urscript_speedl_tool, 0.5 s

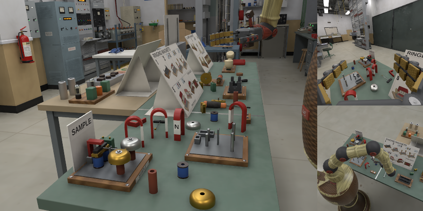R 240 96 1052, -79 7 -61, -61 3 79, 132. Base. Camera 400, -1 31 95, 100 5 0

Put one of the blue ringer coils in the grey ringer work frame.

speedl(in_tool([-0.088, 0.003, 0.007, 0.00, 0.00, 0.00]), a=5)
rq_move(0)
set_base([0.000, 0.000, 0.000])
